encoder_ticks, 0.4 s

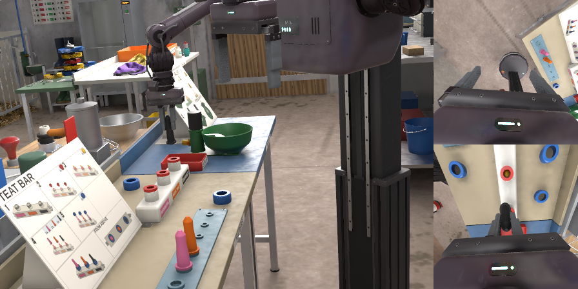R joints 82 129 -109 105 -65 -1 25, 125 -592 210, 0 1 -100, 64 -77 -1, 19. L joints 140 34 -126 104 -77 38 152, 467 181 482, 0 0 -100, 0 -100 0, 110. Torso joints 899. Base. Camera 1075 862 639, -59 -76 -28, -77 63 -9
2986,3518,809,3244,1309,2037,2329,19,3643,2435,619,3237,1174,2476,3776,110,899,0,0,2048

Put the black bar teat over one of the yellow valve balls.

2983,3512,783,3159,1338,2067,2257,16,3642,2436,618,3236,1175,2475,3775,110,900,0,0,2048
